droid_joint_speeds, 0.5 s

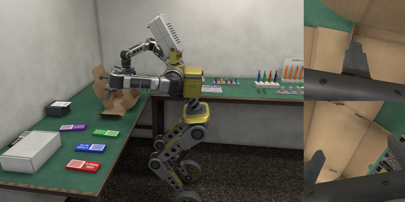R joints 122 37 -113 108 -67 81 -65, 408 -137 903, 2 0 -100, -78 -63 -1, 106. L joints 100 24 -98 100 -104 79 -103, 497 48 851, 38 -1 -92, -3 -100 0, 0. Torso joints 267. Base. Camera -62 1448 1432, 16 -91 -38, -99 -17 -3

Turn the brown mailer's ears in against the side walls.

[0.09, 0.22, -0.24, 0.28, -0.05, -0.15, 1.25, 0.03, 0.00, 0.00, 0.00, 0.00, 0.00, 0.00, 0.00, 0.99, 0.000, 0.000, 0.000, 0.000]
